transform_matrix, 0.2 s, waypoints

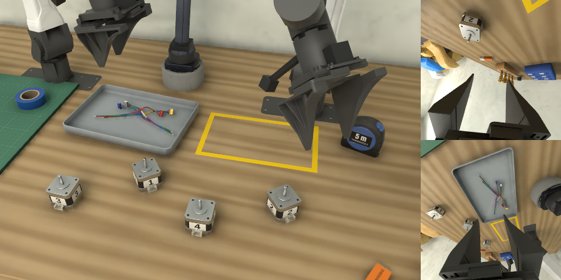R 180 -90 151, 6 24 -97, -98 20 -1, 50. L 315 316 133, 59 43 -69, -60 80 -1, 68. Camera 797 250 509, -75 -17 -64, -22 97 0
right matrix: -0.189 -0.980 0.064 0.180 -0.949 0.198 0.245 -0.090 -0.252 -0.014 -0.968 0.151; gripper: 0.050
left matrix: -0.545 -0.599 0.587 0.315 -0.418 0.801 0.429 0.316 -0.727 -0.011 -0.687 0.133; gripper: 0.068

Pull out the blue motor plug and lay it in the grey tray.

done
